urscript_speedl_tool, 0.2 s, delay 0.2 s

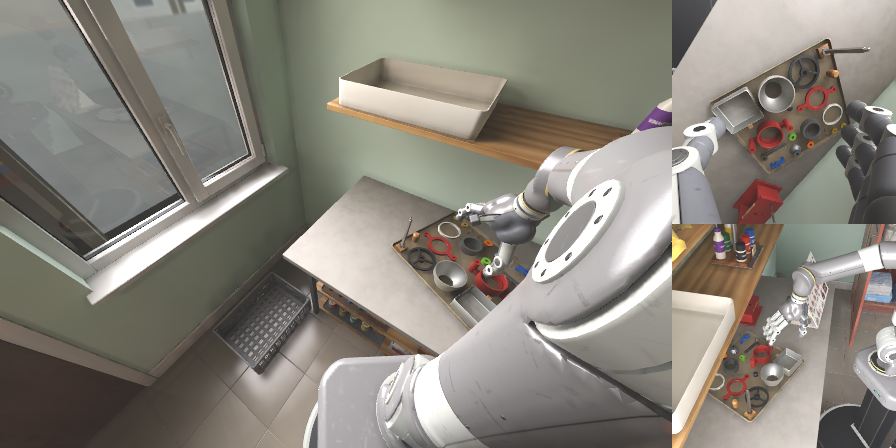R 389 508 405, -1 96 27, -3 -27 96, 138, tips 0 -81 176, 30 80 178, 0 80 178, -30 80 178. Base. Camera 1659, 0 73 68, 100 0 0

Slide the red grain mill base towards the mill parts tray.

speedl(in_tool([0.000, 0.000, 0.000, 0.00, 0.00, 0.00]), a=5)
rq_move(25)
set_thumb([0.000, 0.000, 0.000])
set_index([0.000, 0.000, 0.000])
set_middle([0.000, 0.000, 0.000])
set_ring([0.000, 0.000, 0.000])
set_base([0.081, -0.005, -0.62])
